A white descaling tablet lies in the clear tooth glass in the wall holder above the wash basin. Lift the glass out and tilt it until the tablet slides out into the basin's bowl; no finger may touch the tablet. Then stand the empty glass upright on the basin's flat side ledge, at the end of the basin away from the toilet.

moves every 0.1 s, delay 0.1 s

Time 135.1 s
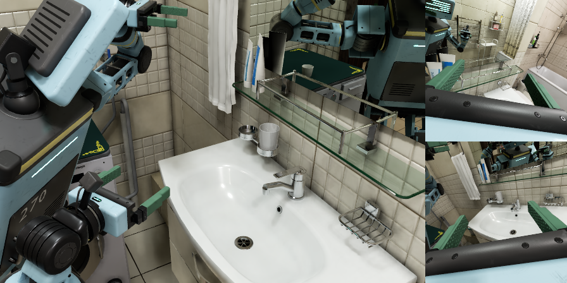C531 R466618416552506585585503448110e413687358 L480570530598506484484499401110e434619594

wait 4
L500500499e503502499
L503501498501504502500e508504497
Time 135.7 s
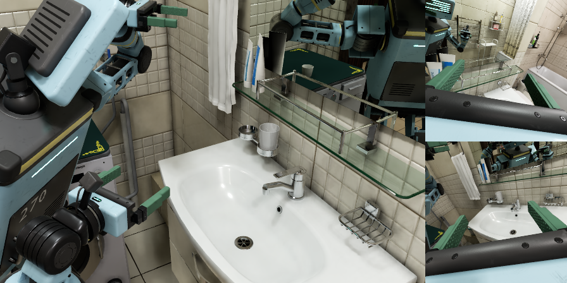C531 R466618416552506585585503448110e413687358 L480570530598506484484499401110e434619594

L506503496502508505500e513509495
L511506494503513508500e520511493
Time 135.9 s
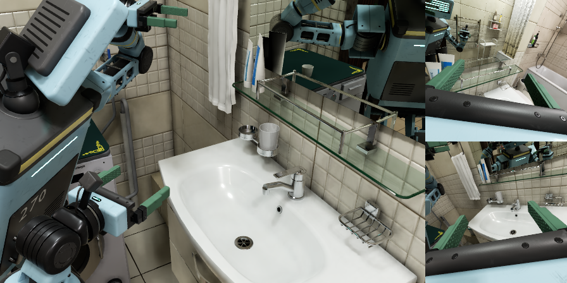C531 R466618416552506585585503448110e413687358 L480570529598507482482499402110e435620594

L514506492504517510500
L518509491504521513500
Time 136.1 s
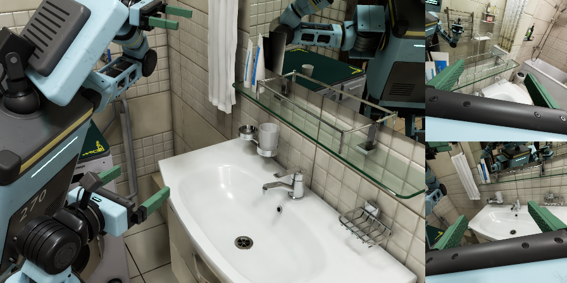C531 R466618416552506585585503448110e413687358 L483571528595513473473500404110e439623592

L519511492504523515500
L519514492505521516500e502497500
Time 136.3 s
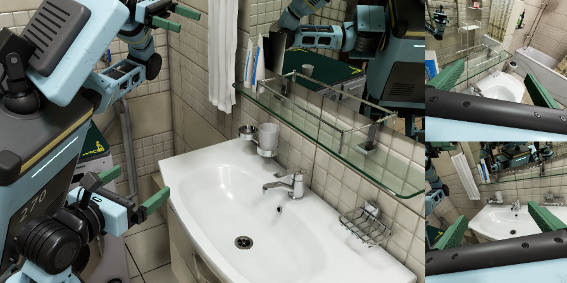C531 R466618416552506585585503448110e413687358 L486573526588523459458500409110e443625591

L518515494506518516500e508494497
L520523498507511519500e518495491
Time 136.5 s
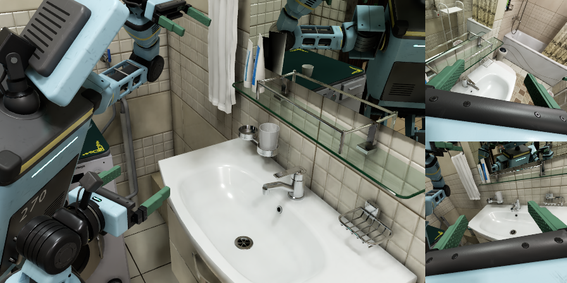C531 R467618416552506585585503448110e413687358 L491576525577536447444497417110e443624591

L524534501508504523500e523497487
L522539508505497520500e494496503
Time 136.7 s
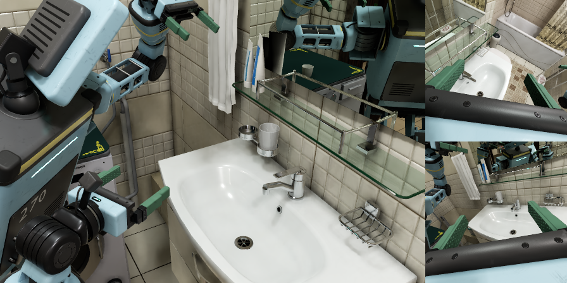C531 R466618416552506585585503448110e413687358 L495581524565548442437492423110e447623589

L515538514500493512500e452489524
L508535519497491506500e429479530
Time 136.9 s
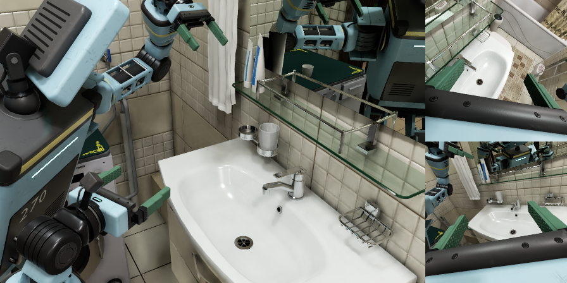C531 R467618415552506585585503448110e413687358 L501589525557561445440485422110e448623588

L506533516494493502500e425475522
L506529512490497498500e431478513
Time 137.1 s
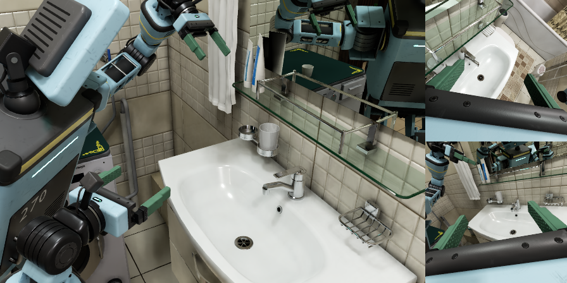C531 R466618416552506585585503448110e413687358 L503597529557563447446480418110e433619595

L506528511488500496500e442483506
L505528512486500495500e452490502
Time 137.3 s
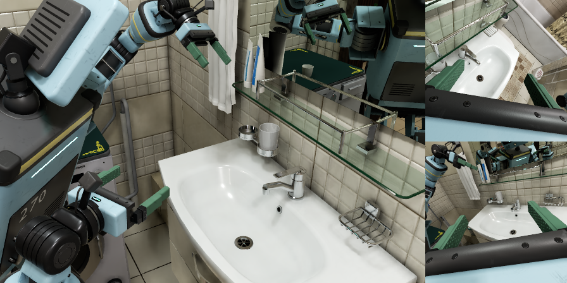C531 R466618416552506585585503448110e413687358 L504604532559558444447475419110e418614598

L505531511484499492500e459497500
L506535511482497489500e465507500
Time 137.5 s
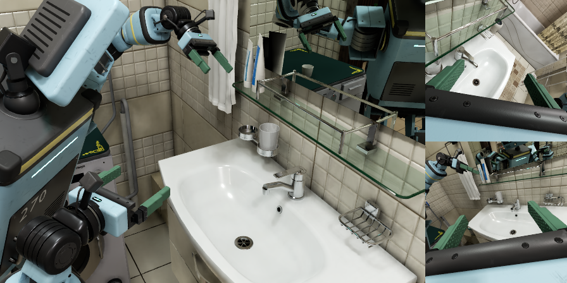C531 R466618416552506585585503448110e413687358 L505610535561550438446469422110e407611598

L508538512482492489500e473514500
L509540512485486489500e479521500
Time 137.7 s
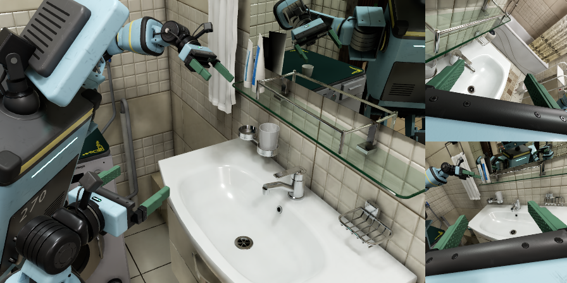C531 R466618416552506585585503448110e413687358 L506617537565536433444463425110e399613598

L511541512488481490500e486522500
L514542511492477492500
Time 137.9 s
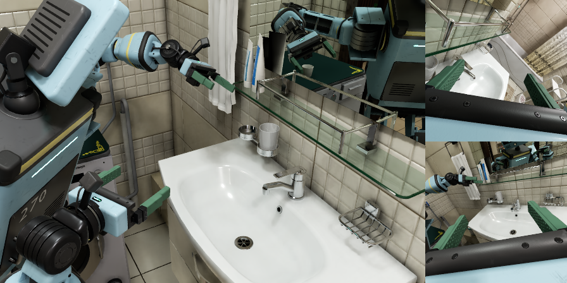C531 R466618416552506585585503448110e413687358 L508626540574522437449459425110e395617598

L517543510497474495500
L521542509504474498500e531483502
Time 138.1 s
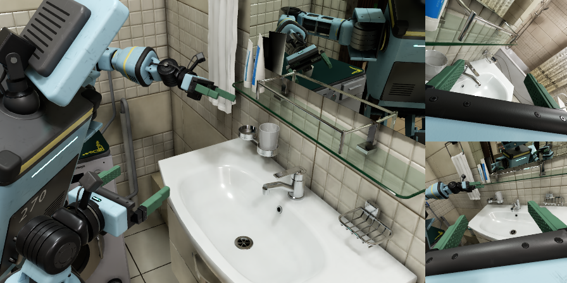C531 R466618416552506585585503448110e413687358 L511635542585513449459456420110e394621598

L524541508509474501500e548483501
L526539507513474504500e558494499
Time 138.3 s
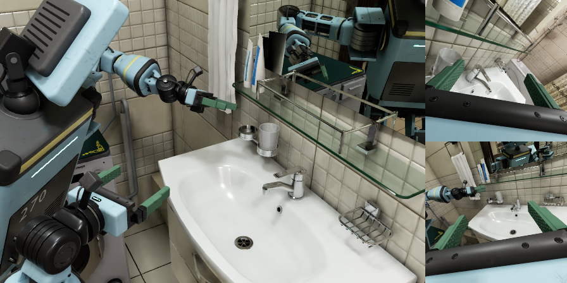C531 R466618416552506585585503448110e413687358 L516644544594512467474459413110e400618599

L525536506515476506500e559510496
L523532506516477508500
